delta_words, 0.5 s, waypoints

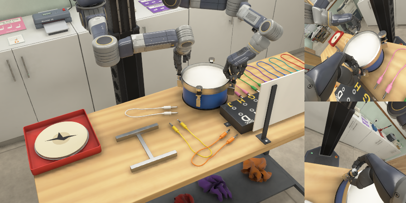R 75 733 1209, 0 100 0, -3 0 100, 30, tips 15 24 125, 24 69 125, 7 70 125, -10 40 66, -21 39 60. L 306 734 1127, 0 100 -1, 100 0 0, 19, tips 16 -30 124, 25 -64 125, 6 -64 124, -10 -42 56, -22 -42 51. Base. Camera 866, -4 60 80, 100 6 0

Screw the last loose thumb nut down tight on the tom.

R right 0 ccw 27t500501500m500500500r500500500l500500500 L left 1 up 1 cw 27 close 14t500484495i498509497m500508498r500500500l501500500 B500500500
